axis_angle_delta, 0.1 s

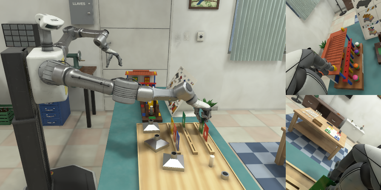R 836 -455 96, 10 -3 -99, 95 -30 10, 0, tips 17 42 134, 25 56 136, 7 57 135, -11 45 63. L 512 332 266, 0 0 -100, -97 -26 0, 104, tips 9 10 133, 25 -112 135, 6 -113 135, -11 -113 131. Base. Camera 153 -1310 649, 33 87 -36, 94 -34 1

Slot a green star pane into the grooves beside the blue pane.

right position: 0.0 0.0 0.3; thumb: 0.1 1.5 -0.6; index: -0.1 -0.9 -0.3; middle: -0.1 -0.7 -0.3; ring: 0.0 0.1 -0.2
left position: 0.0 0.0 0.0
base: 0.0 0.0 0.0
